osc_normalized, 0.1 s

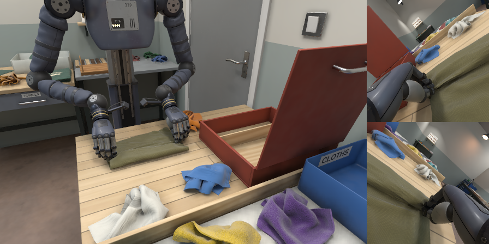R 452 -151 818, 37 0 -93, 93 -1 37, 0, tips 14 42 124, 21 48 125, 2 50 126, -13 50 122, -28 52 110. L 447 105 819, 37 1 -93, -93 -4 -37, 0, tips 16 -39 125, 22 -52 126, 4 -49 125, -13 -50 122, -29 -52 110. Base. Camera 1165 -195 1304, -81 37 -46, 41 91 1

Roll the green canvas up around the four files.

[0.000, 0.000, 0.000, 0.000, 0.000, 0.000, 0.72, 0.001, -0.032, 0.003, -0.003, 0.026, 0.005, 0.000, 0.020, 0.000, 0.003, -0.005, -0.008, 0.000, 0.009, -0.001, 0.000, 0.000, 0.000, 0.000, 0.000, 0.000, 0.73, 0.000, 0.034, 0.007, -0.001, -0.025, 0.001, 0.001, -0.021, 0.002, 0.000, -0.013, 0.000, 0.004, -0.009, -0.004, 0.000, 0.000, 0.000]
